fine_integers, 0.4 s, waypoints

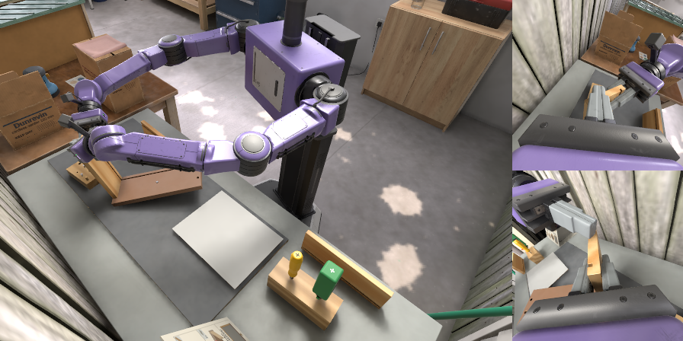R 714 -49 970, 28 90 -33, 92 -35 -19, 19. L 733 -13 1022, 44 -77 -47, -84 -54 10, 0. Base. Camera 614 773 1624, -35 -58 -74, -87 48 4
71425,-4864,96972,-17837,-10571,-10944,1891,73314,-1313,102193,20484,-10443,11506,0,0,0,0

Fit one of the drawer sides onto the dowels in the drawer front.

71572,-4831,96687,-17842,-10516,-10880,3392,73556,-1358,101733,20596,-10479,11350,0,0,1,-2
